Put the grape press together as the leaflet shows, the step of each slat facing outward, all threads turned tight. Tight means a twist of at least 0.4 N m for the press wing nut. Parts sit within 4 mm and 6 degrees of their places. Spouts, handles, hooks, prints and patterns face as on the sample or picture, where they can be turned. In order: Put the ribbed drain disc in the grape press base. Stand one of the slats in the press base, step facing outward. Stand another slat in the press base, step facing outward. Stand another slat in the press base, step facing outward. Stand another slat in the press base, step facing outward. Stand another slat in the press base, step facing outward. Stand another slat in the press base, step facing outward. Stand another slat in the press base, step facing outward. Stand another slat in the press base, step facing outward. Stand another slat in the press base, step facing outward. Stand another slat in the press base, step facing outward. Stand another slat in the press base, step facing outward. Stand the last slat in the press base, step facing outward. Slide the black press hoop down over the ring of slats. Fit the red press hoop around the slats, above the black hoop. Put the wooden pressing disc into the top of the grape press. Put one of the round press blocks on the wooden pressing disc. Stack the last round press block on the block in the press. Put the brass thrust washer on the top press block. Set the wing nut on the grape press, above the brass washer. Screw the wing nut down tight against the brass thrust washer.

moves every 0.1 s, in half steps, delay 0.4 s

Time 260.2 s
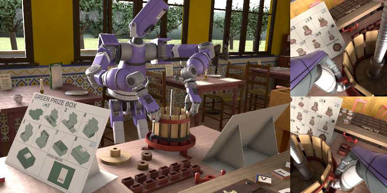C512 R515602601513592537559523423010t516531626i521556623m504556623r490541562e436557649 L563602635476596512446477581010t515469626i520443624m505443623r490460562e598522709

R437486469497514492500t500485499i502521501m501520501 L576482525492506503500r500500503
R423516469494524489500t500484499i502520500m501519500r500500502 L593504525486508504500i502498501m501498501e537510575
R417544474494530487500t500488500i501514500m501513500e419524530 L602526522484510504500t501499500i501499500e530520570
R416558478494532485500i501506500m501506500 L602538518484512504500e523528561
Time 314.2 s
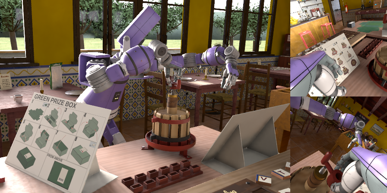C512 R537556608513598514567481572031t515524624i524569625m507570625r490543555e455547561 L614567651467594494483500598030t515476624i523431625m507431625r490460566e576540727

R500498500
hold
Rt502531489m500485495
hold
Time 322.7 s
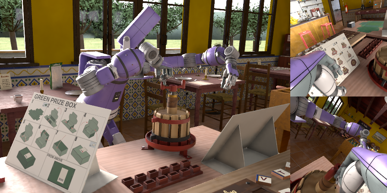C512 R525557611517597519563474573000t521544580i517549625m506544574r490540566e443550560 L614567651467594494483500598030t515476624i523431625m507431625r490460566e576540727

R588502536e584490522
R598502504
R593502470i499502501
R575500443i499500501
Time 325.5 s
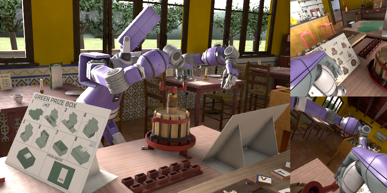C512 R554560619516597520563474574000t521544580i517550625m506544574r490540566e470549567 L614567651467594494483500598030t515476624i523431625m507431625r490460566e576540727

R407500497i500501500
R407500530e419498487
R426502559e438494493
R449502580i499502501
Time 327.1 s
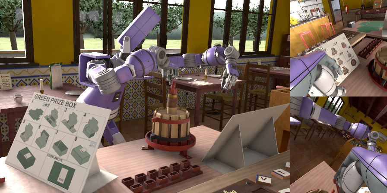C512 R537561633516597519563475574000t521544580i517548625m506544574r490540566e461549563 L614567651467594494483500598030t515476624i523431625m507431625r490460566e576540727

R518500501
R534500497
R549500491i500499500
R559502475
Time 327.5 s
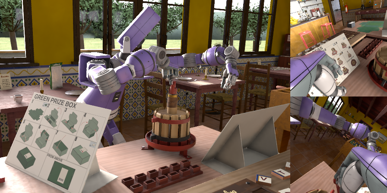C512 R537561633517597519563474574000t521544580i517549625m506544574r490540566e461549563 L614567651467594494483500598030t515476624i523431625m507431625r490460566e576540727

R564502454i500501500
R551502432e513502506
R526502417i500502501e493500497
R499500411i499502501
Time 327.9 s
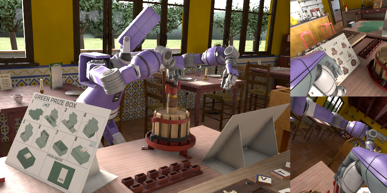C512 R545561631516597520563474574000t521544580i517547624m506544574r490540566e466549565 L614567651467594494483500598030t515476624i523431625m507431625r490460566e576540727

R470502415
R445502429i499502501
R424502450
R414500480i500501500e416504480
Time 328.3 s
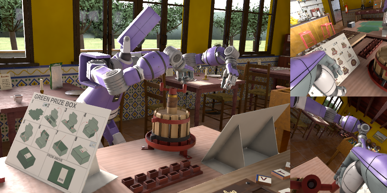C512 R554561616516597520563474574000t521544580i518547624m506544574r490540566e469550566 L614567651467594494483500598030t515476624i523431625m507431625r490460566e576540727

R410500507e415500484
R416502536i501496499e428500490
R434502560i501495499e451498495
R456502571
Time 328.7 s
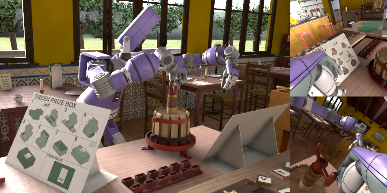C512 R541562603517597519563474573000t521544580i517551625m506544574r490540566e457553562 L614567651467594494483500598030t515476624i523431625m507431625r490460566e576540727

R482502569i500499500
R502500556
R510500541
R510500525i499502501
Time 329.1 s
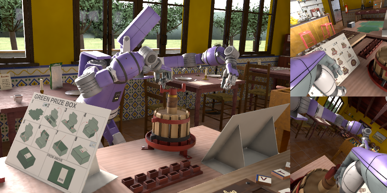C512 R525562612517597519563474573000t521544580i518547624m506544574r490540566e442553560 L614567651467594494483500598030t515476624i523431625m507431625r490460566e576540727

hold
Ri499504501
hold
Ri499506502
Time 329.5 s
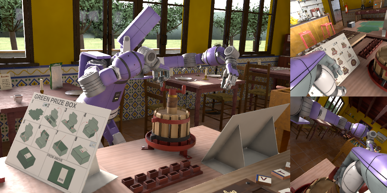C512 R525562623517597519563475574000t521544580i518546624m506544574r490540566e445552560 L614567651467594494483500598030t515476624i523431625m507431625r490460566e576540727

R503502504i498507503
R503502506
R505500507
R505500509i499507502
Ri499507502
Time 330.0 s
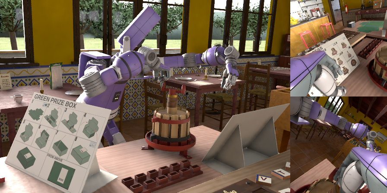C512 R525562623517597519563474573000t521544580i518544623m506544574r490540566e446552560 L614567651467594494483500598030t515476624i523431625m507431625r490460566e576540727

R503500506i499507502
Ri498509503
Ri498511503
hold
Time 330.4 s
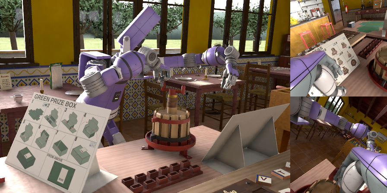C512 R525562624517597519563475574000t521544580i518544623m506544574r490540566e447552560 L614567651467594494483500598030t515476624i523431625m507431625r490460566e576540727

Ri498509503
R500498498
R497494482i498510503
R495476468i498511503
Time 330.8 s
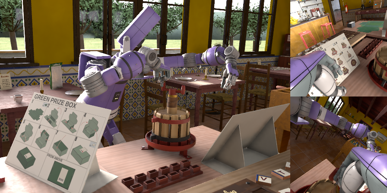C512 R526562624517597519563474574000t521544580i518544623m506544574r490540566e447552560 L614567651467594494483500598030t515476624i523431625m507431625r490460566e576540727

R493444463
R476434457i500499500
R450448451i501496499e447478496
R431468443i501496499e421488497
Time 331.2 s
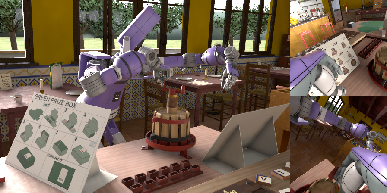C512 R525561622517597520563474574000t521544580i517551625m506544574r490540566e446552560 L614567652467594494483500598030t515476624i523431625m507431625r490460566e576540727

R422480438
R436492447
R456496462
R477498479
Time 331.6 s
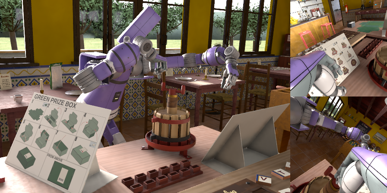C512 R517549612517597519563474573000t521544580i517550625m506544574r490540566e440547560 L614568651467594494483500598030t515476624i523431625m507431625r490460566e576540727

R491500493
hold
R500500500
hold
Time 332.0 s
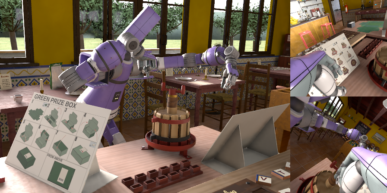C512 R505547602517597520563474573000t521544580i517548625m506544574r490540566e425548561 L614567651467594494483500598030t515476624i523431625m507431625r490460566e576540727

Rt500500502i499503501m500500501
Rt499498518i499517504m500501512r500499505
Rt497481538i500536504m499509532r500501524
Rt496458540i502545500m498538546r498527549
Rt496449523i505538496m498559536r498555548
Ri504523495m499550516r498562526
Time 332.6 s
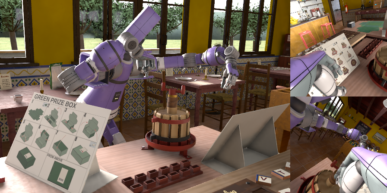C512 R504547602517597519563474574000t521544581i517549625m506544574r490540566e424548561 L614567651467594494483500598030t515476624i523431625m507431625r490460566e576540727

Rt499482497m500524501r500535505
Rm501509499r500516498
Rr500507499
Rm500502500
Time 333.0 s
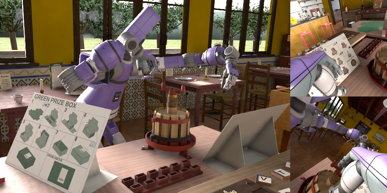C512 R504547602517597519563474574067t516506626i519596627m504579624r488565617e424548561 L614567651467594494483500598030t515476624i523431625m507431625r490460566e576540727

hold
hold
hold
hold
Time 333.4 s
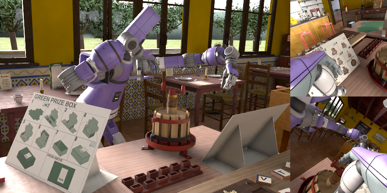C512 R504547602517597519563474574096t515488623i521603625m504606625r487605622e424548561 L614567651467594494483500598030t515476624i523431625m507431625r490460566e576540727

hold
hold
hold
hold
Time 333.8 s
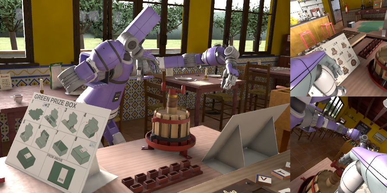C512 R504547602517597519563474574096t515488623i521604625m504606625r487607622e424548561 L614567651467594494483500598030t515476624i523431625m507431625r490460566e576540727

hold
hold
hold
hold
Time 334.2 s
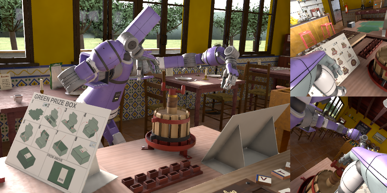C512 R504547602517597519563474574096t515488623i521604625m504606625r487607622e424548561 L614567651467594494483500598030t515476624i523431625m507431625r490460566e576540727

done
